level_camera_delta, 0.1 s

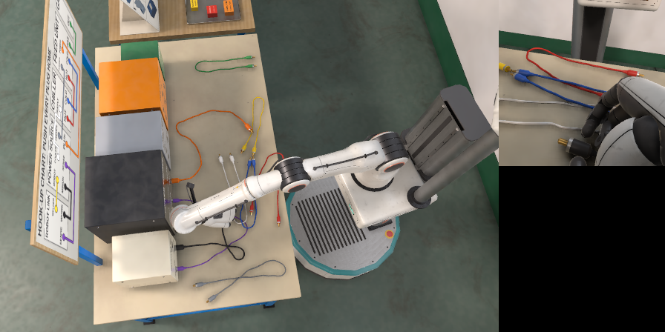R -70 1675 521, -4 88 46, 100 6 -2, 17, tips 24 39 155, 25 94 156, 9 62 105, -14 57 94, -30 56 85. Base. Camera 1683, 2 93 38, 100 -3 0

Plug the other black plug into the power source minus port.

R500501500489503501499t500500500i499500500m500500500r500501499l500500500 B500500500
